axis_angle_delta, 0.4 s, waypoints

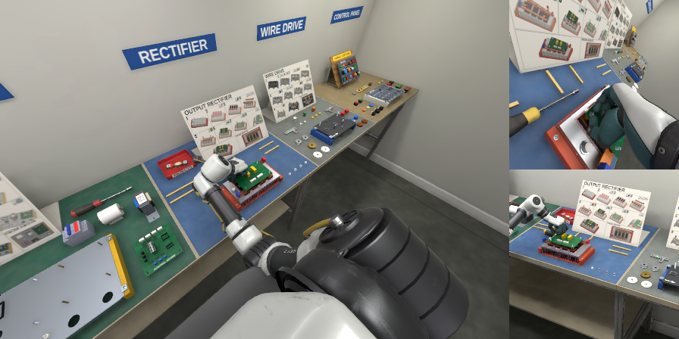R 499 -320 80, 3 -8 -100, 41 -91 9, 1, tips 17 35 106, 19 57 106, 6 44 68, -10 41 61, -21 40 55. Base. Head -40 48. Camera 52 -53 699, 51 -43 -74, -64 -77 0

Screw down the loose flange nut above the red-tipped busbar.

position: 0.2 -0.1 0.1; rotation: 0.01 0.01 1.00 10.5; gripper: 0.8; thumb: 0.1 -0.4 0.0; index: -0.1 0.6 0.1; middle: 0.0 0.1 0.5; ring: 0.0 0.0 0.4; little: 0.0 -0.1 0.5
base: 0.0 0.0 0.0
